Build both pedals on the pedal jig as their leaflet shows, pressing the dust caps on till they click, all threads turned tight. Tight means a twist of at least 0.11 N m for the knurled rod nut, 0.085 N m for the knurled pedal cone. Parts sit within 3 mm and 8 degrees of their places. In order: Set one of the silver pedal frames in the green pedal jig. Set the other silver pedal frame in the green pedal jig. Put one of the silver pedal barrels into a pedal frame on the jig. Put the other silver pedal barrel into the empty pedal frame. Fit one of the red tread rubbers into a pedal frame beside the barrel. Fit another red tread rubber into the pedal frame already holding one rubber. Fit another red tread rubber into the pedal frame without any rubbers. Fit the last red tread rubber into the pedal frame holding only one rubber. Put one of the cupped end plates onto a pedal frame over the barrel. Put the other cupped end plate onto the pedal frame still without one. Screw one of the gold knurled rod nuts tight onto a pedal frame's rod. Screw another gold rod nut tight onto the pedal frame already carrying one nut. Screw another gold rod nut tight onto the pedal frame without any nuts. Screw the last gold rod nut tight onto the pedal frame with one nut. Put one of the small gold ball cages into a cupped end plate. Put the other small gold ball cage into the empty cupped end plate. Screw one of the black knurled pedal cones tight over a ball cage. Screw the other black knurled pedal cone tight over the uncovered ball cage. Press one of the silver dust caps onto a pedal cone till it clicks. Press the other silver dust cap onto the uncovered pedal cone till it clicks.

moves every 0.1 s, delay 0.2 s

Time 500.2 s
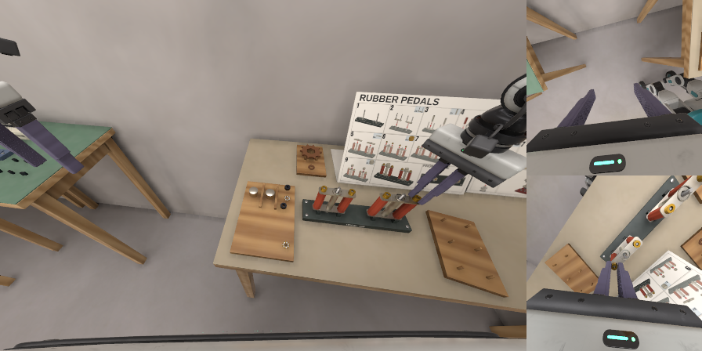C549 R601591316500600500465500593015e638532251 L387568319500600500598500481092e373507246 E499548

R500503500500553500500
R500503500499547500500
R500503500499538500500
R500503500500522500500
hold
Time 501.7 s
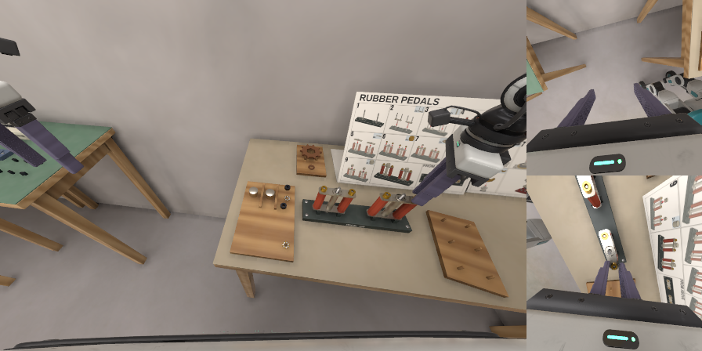C549 R601591316500600500547500588023e638533251 L387567319500600500598500481092e373507245 E499548

R501501500500446500500
R501500500500446500500
R500500500500447500500
R500500500500446500500
R500500500500446500500e500497500 Le500500500
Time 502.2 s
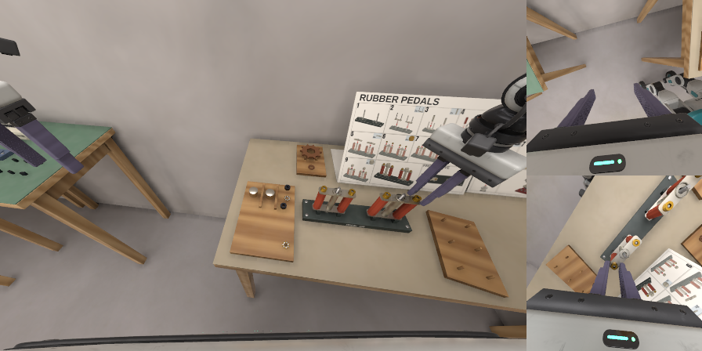C549 R601591316500600500449500586023e638532251 L387567319500600500598500481092e373507245 E499548

R500500500500446500500
R500500500500446500500
R500500500500447500500
R500500500500447500500
R500500500500446500500
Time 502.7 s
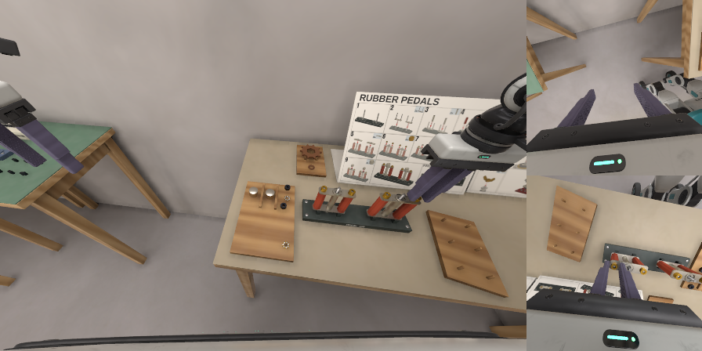C549 R601591316500600500400500500023e638532251 L387568319500600500598500481092e373507245 E499548

R500500500500446500500
R500501500500446500500
R500500500500446500500
R500500500500447500500e500497499 Le500500500
R500500500500447500500
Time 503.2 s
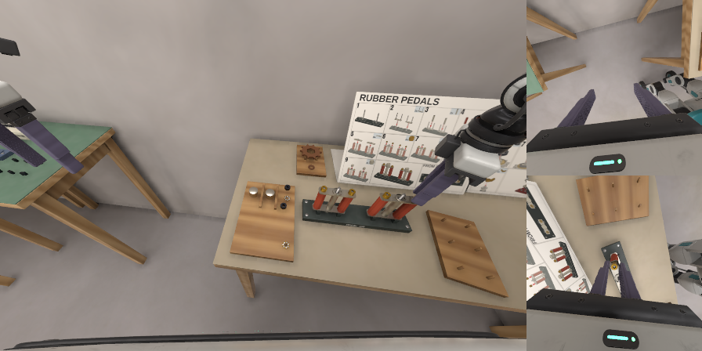C549 R601591316500600500459500409023e638533251 L387568319500600500598500481092e373507245 E499548

R500500500500446500500
R500501499500446500500
R500500500500446500500
R500500500500446500500
R500500500500447500500
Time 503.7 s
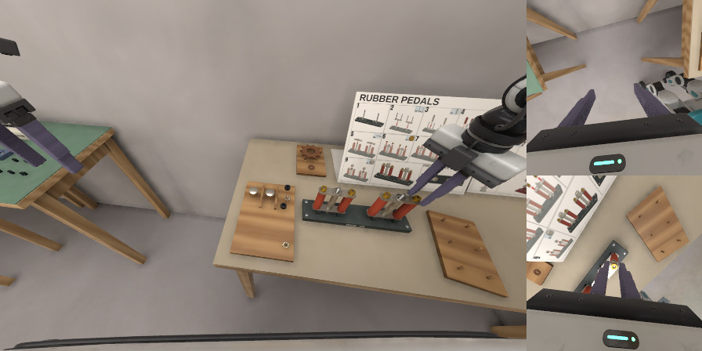C549 R601591316500600501548501412023e638532251 L387568319500600500598500481092e373507245 E499548

R500500500500447500500
R500500500500446499500e499498502
R500500500500447499500
R500500500500453500500
R500500500500462500500
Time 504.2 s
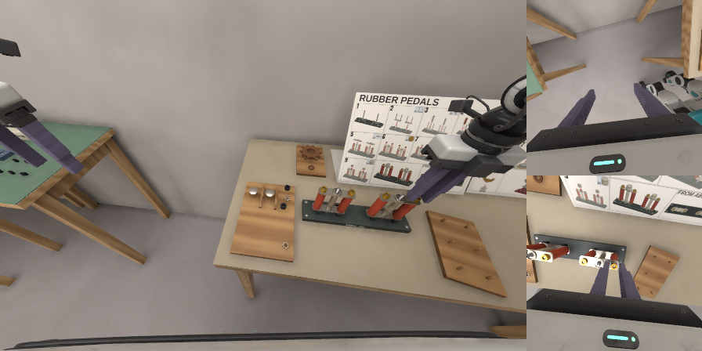C549 R601592316500600500600500507023e638533251 L387568319500600500598500481092e373507245 E499548

R500500500500478500500
hold
hold
hold
R500500500500500500477
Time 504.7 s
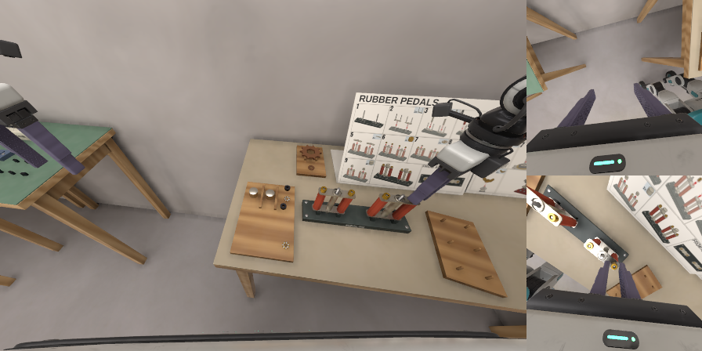C549 R601591316500600500591500542023e638533251 L387568319500600500598500481092e373507245 E499548

hold
hold
hold
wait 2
R500500500500509500500
R500501500500524500500
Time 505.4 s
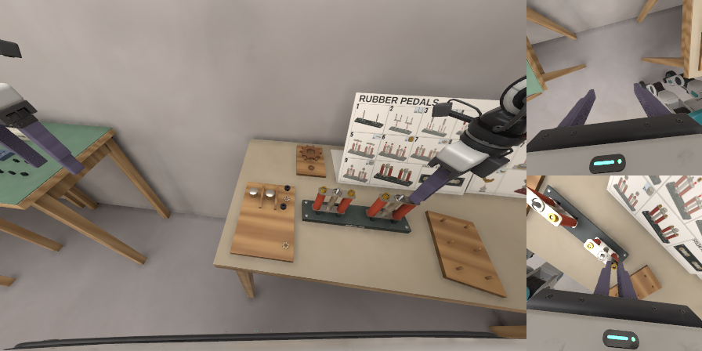C549 R601591316500600500591500542015e638533251 L387568319500600500598500481092e373507245 E499548

R500501500500538500500
R500502500499548500500
R500503500499552500500e500497500 Le501500500
R500503500500553500500
R500502500500554500500
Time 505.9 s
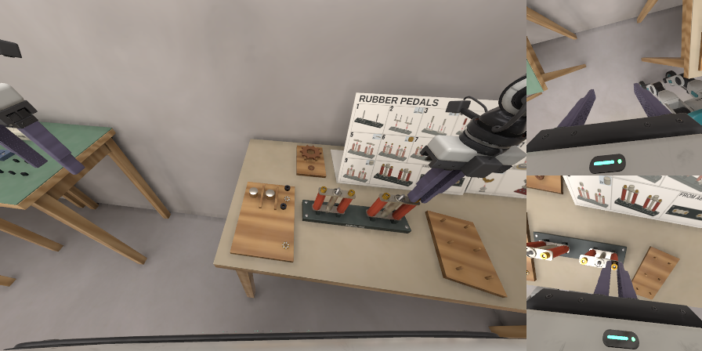C549 R601591316500600500595500469014e638532251 L387568319500600500598500481092e373507245 E499548

R500502500500554500500
R500502500500554500500
R500502500500554500500
R500502500500553500500
R500502500500553500500
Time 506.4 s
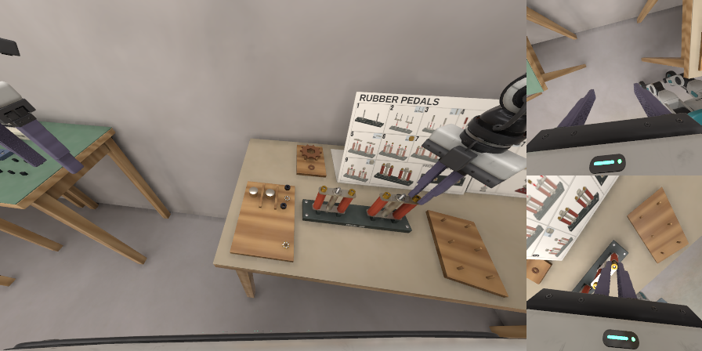C549 R601591316500600500532500405014e638532251 L387568319500600500598500481092e373506245 E499548

R500502500500554500500
R500502500500554500500e501497498 Le500500499
R500502500501554500500
R500502500500554500500
R500502500500554500500
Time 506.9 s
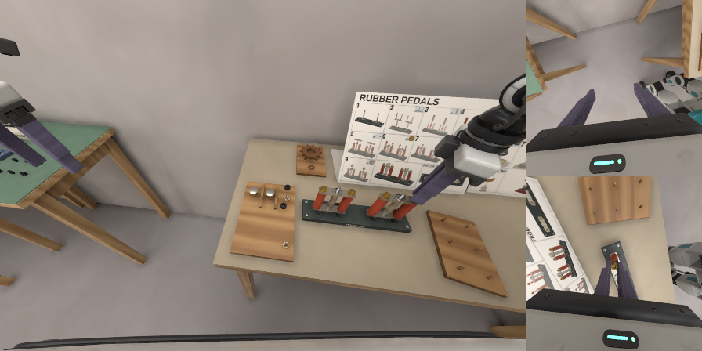C549 R601591316500600500435500424014e638532251 L387568319500600500598500481092e373506245 E499548

R500502500500553500500
R500502500500553500500
R500502500500554500500
R500502500500554500500
R500502500500554500500
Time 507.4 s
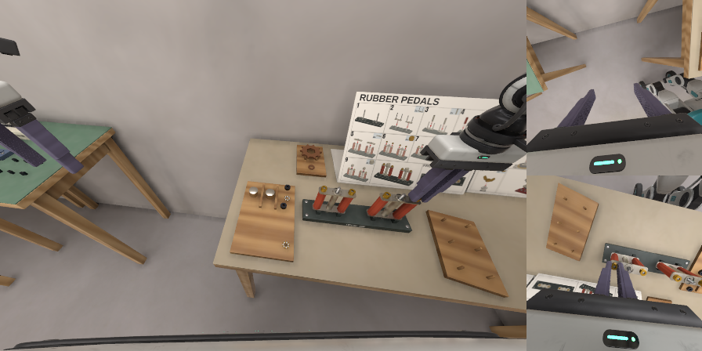C549 R601591316500600500401500517014e638532251 L387567319500600500598500481092e373506245 E499548

R500502500500554500500e500498498
R500502500500554500500
R500502500500554500500
R500502500500553500500
R500502500500553500500
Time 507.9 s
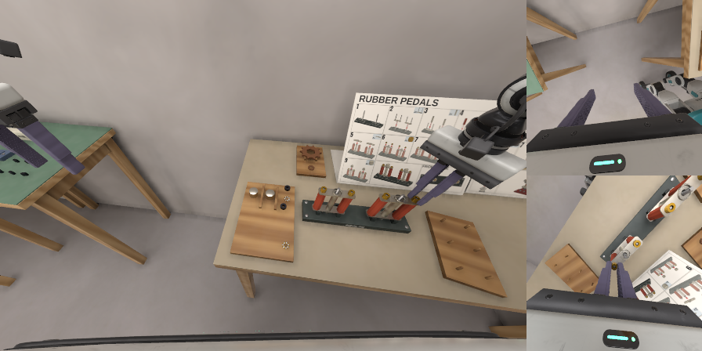C549 R601592316500600500465500594014e638533251 L387568319500600500598500481092e373506245 E499548

R500502500500554500500
R500502500500550500500
R500502500500544500500e500497499 Le501500500
R500502500500531500500 Le500503500
R500502500500514501500
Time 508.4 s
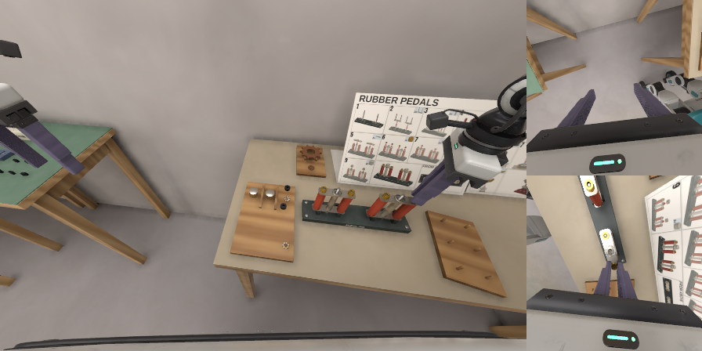C549 R601592316500600500559500581014e638533251 L387568319500600500598500481092e373506245 E499548

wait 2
R500501500500500500510
R500500500500500500509
R500499500
R500499500500496500500
R500499500500482500500
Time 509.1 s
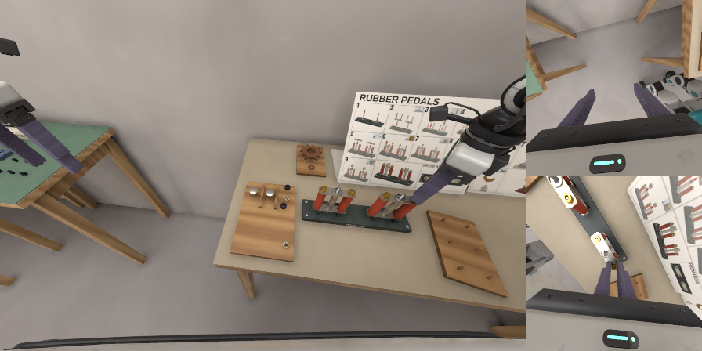C549 R601591316500600500574500567014e638532251 L387567319500600500598500481092e373506245 E499548

R500500500500467500500
R500501500500455500500
R500501500500447500500
R500500500500444500500
R500499500500443499500
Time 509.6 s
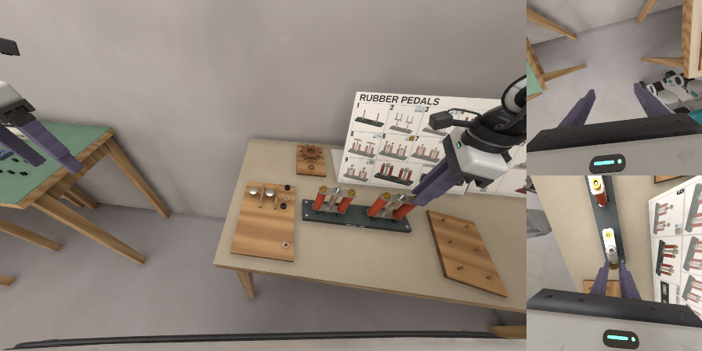C549 R601591316500600500536500593023e638532251 L387567319500600500598500481092e373506245 E499548

R500500500500443499500
R500500500500443500500e500498499
R500500500500443500500
R500500500500444500500
R500500500500444500500
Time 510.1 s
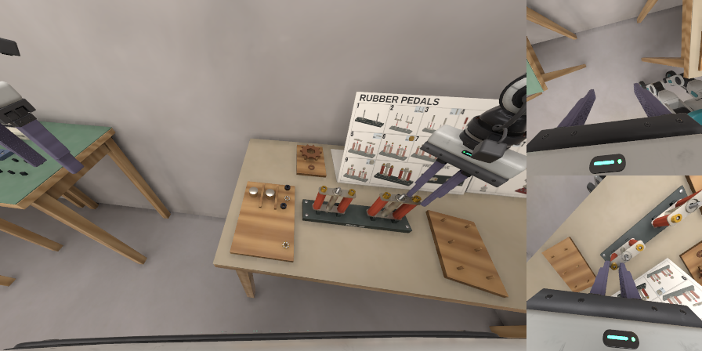C549 R601592316500600500426500568023e638533251 L387568319500600500598500481092e373507245 E499548

R500500500500443500500
R500500500500443500500
R500500500500443500500
R500500500500444500500e500497500 Le501500500
R500500500500444500500
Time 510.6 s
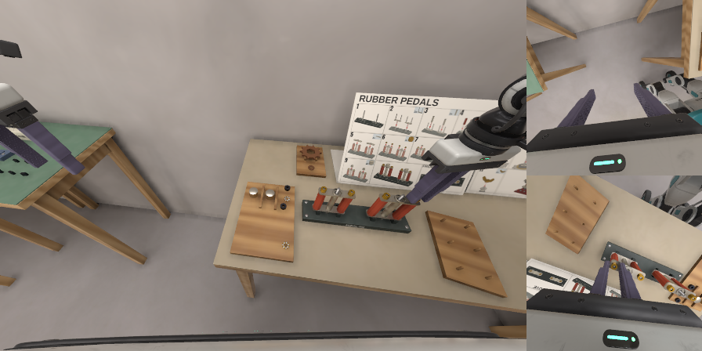C549 R601592316500600500403501476023e638533251 L387568319500600500598500481092e373507245 E499548

R500500500500443500500
R500500500500443500500
R500500500500444500500
R500500500500444500500
R500500500500443500500
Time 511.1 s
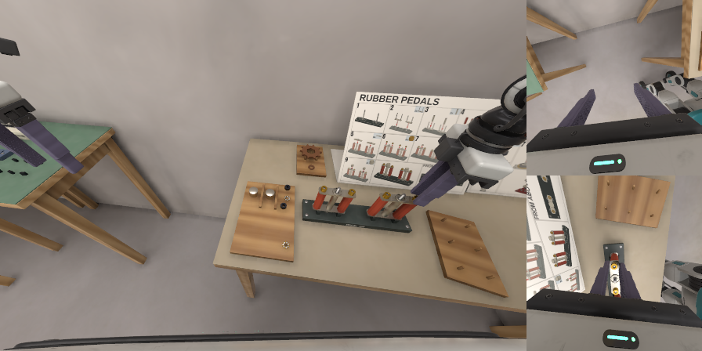C549 R601591316500600501476501403023e638532251 L387567319500600500598500481092e373506245 E499548

R500500500500443500500e500497501 Le500500499
R500500500500443499500
R501500500500445499500
R500501500499451500500
R500500501500460500500
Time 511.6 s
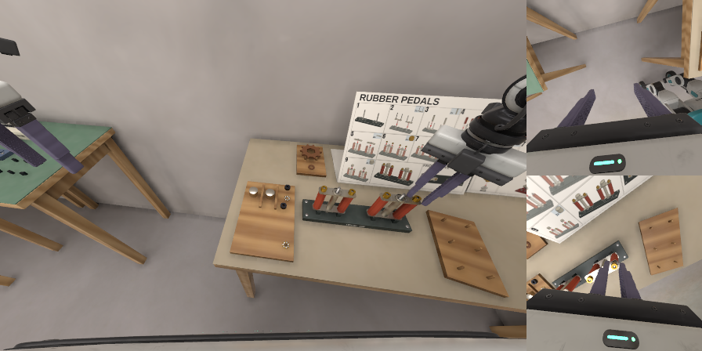C549 R601591316500600501575501434023e638532251 L387567319500600500598500481092e373506245 E499548

R500500500500477500500
R500500499500492500500
R500500500
hold
R500500500500501500477
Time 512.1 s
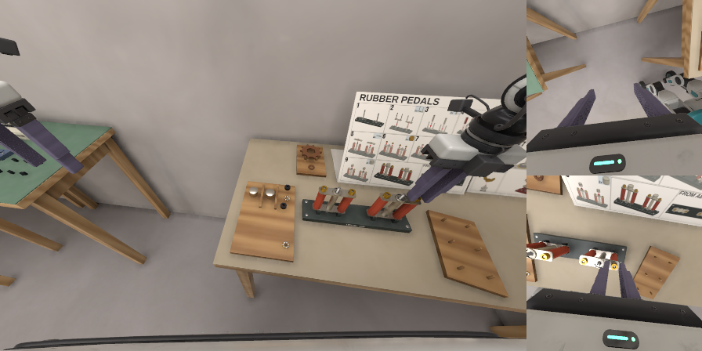C549 R601591316500600500599500488023e638532251 L387567319500600500598500481092e373506245 E499548

hold
hold
hold
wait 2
R500500500500503500500
R500501500500517500500
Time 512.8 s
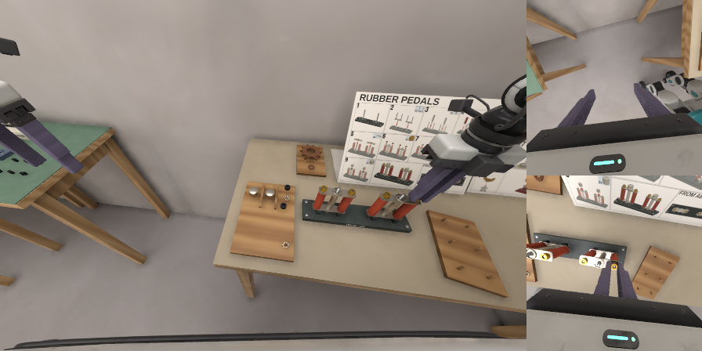C549 R601591316500600500599500488014e638532251 L387567319500600500598500481092e373506245 E499548

R500501500500533500500
R500502500500545500500
R500503500500553500500
R500503500500557500500e500499500
R500503500500557500500 Le499503501
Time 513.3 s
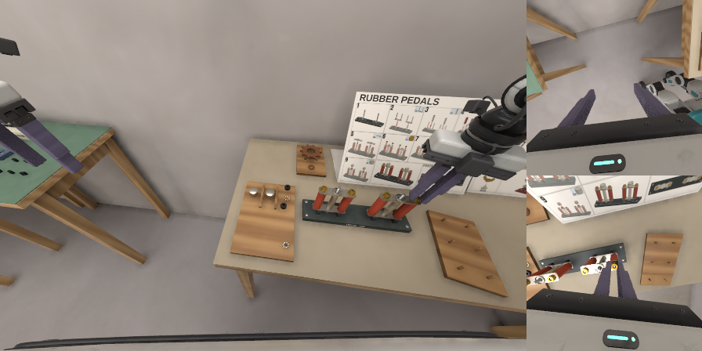C549 R601591316500600501584500446014e638533251 L387567319500600500598500481092e373506245 E499548

R500503500500557501500
R500503500500557501500e500498499 Le500502501
R500503500500557501500
R500503500500558500500
R500503500500558500500
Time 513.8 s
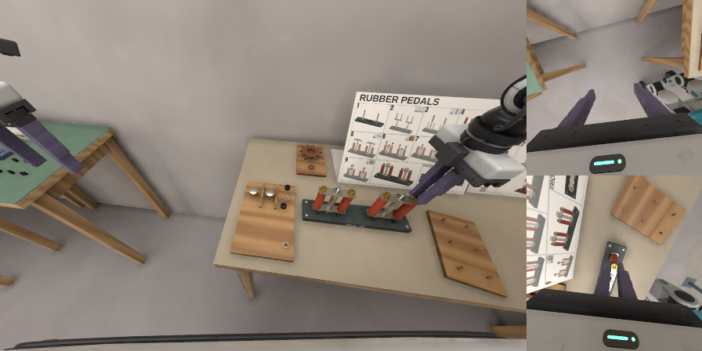C549 R601591316500600501491501400014e638532251 L387568319500600500598500481092e373507246 E499548

R500502500500557500500
R500502500500557501500
R500501500500557500500
R500501500500557500500
R500501500500557500500e500498499
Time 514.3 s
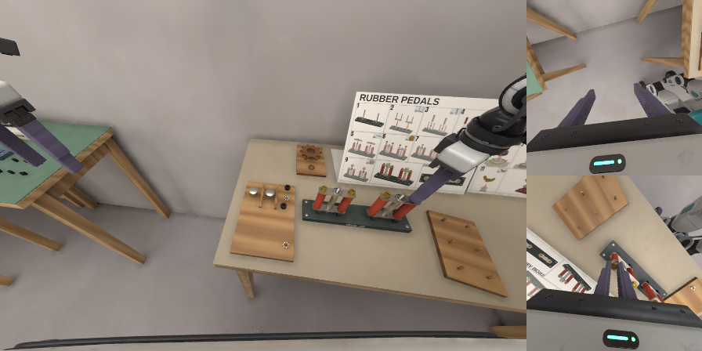C549 R601591316500600500407500462015e638533251 L387567319500600500598500481092e373507245 E499548

R500501500500557500500
R500501500500557500500
R500501500500557500500
R500501500500558500500
R500501500500558500500
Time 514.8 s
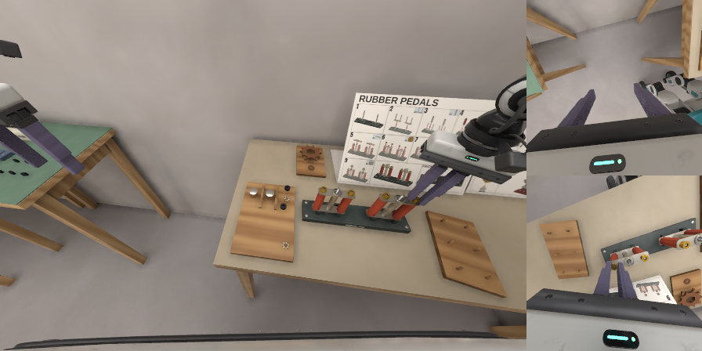C549 R601592316500600500431500573016e638533251 L387568319500600500598500481092e373507245 E499548

R500500500500557500500e500497499 Le501500500
R500500500500557500500
R500500500500556500500
R500500500500550500500
R500500500500540500500
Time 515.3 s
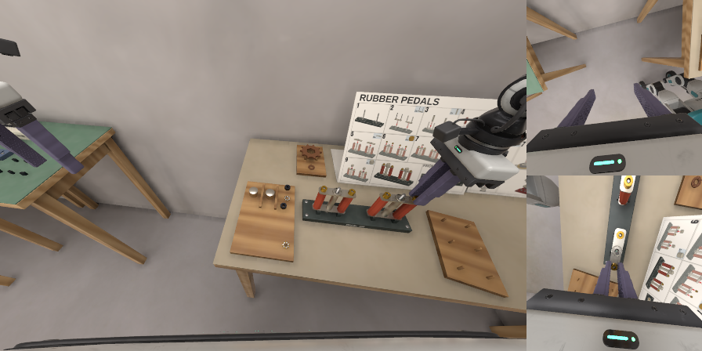C549 R601592316500600500523500597016e638532251 L387568319500600500598500481092e373506245 E499548

R500500500500524500500
hold
hold
hold
R500500500500500500515
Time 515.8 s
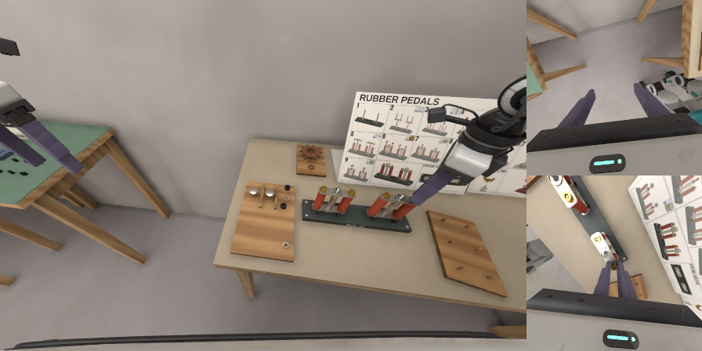C549 R601592316500600500574500568015e638532251 L387568319500600500598500481092e373506245 E499548

hold
hold
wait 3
R499493500
R498481500500498500500
R490474497500491500500
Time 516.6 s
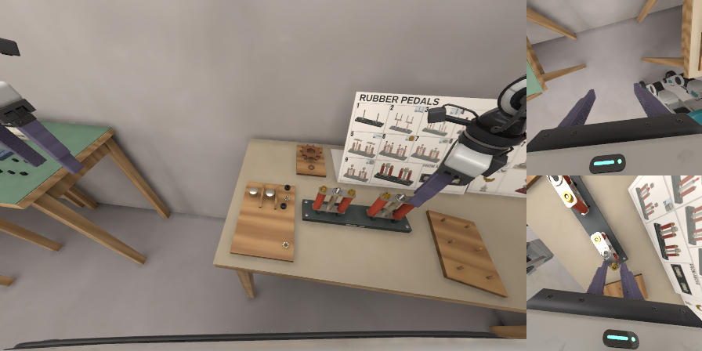C549 R601592316500600500574500568030e638532251 L387568319500600500598500481092e373506245 E499548

R475474494500480500500
R459482491500470500500e493492518
R447494488499465500500e490494525
R442504486499463500500e487495529
R441511486500463500500
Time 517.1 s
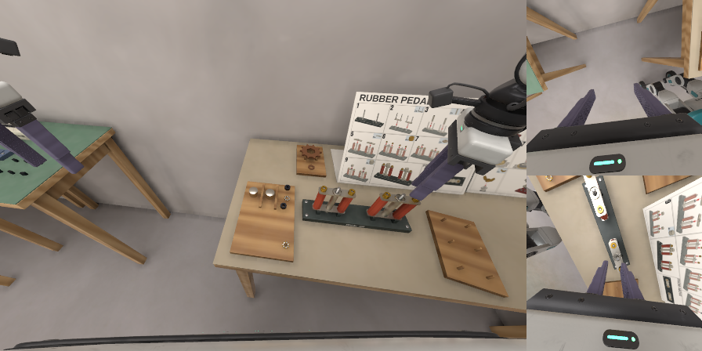C549 R590580313500600500551500586030e636530256 L387568319500600500598500481092e373506245 E499548

R441514486500463501500
R442518486499463501500
R442520487499464501500
R443522487500464501500
R444524487500463501500
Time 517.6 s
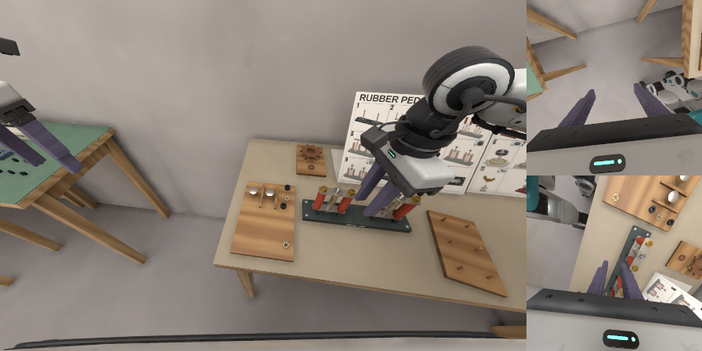C549 R557586305501600500481500598030e625529276 L387567319500600500598500481092e373506245 E499548

R445526487500463501500
R450526488500465501500e456511529
R456526490500468501500e461511522
R469524494500476501500e471512514 Le499503500
R484521497500488501500
